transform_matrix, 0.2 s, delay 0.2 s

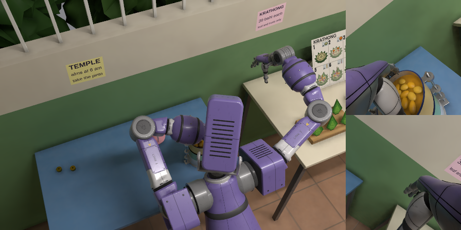R 544 -466 295, 0 0 -100, 100 0 0, 96, tips 15 -12 123, 21 106 124, 4 106 125, -13 107 122. L 386 -84 159, 2 0 -100, -100 1 -2, 96, tips 15 13 121, 21 -115 117, 4 -115 119, -12 -112 118. Base. Camera -403 379 1502, 57 -23 -79, -40 -92 -2
right matrix: 0.000 1.000 0.000 0.544 1.000 0.000 0.000 -0.466 0.000 0.000 -1.000 0.295; gripper: 0.096; thumb: 0.015 -0.012 0.123; index: 0.021 0.106 0.124; middle: 0.004 0.106 0.125; ring: -0.013 0.107 0.122
left matrix: -0.011 -1.000 0.016 0.386 -1.000 0.011 -0.002 -0.084 0.001 -0.016 -1.000 0.159; gripper: 0.096; thumb: 0.015 0.013 0.121; index: 0.021 -0.115 0.117; middle: 0.004 -0.115 0.119; ring: -0.012 -0.112 0.118
base: 0.000 0.000 0.000

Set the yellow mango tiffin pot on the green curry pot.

left matrix: -0.011 -1.000 0.024 0.386 -1.000 0.011 -0.003 -0.084 0.003 -0.024 -1.000 0.149; thumb: 0.012 -0.011 0.124; index: 0.020 -0.103 0.121; middle: 0.004 -0.103 0.121; ring: -0.011 -0.106 0.120
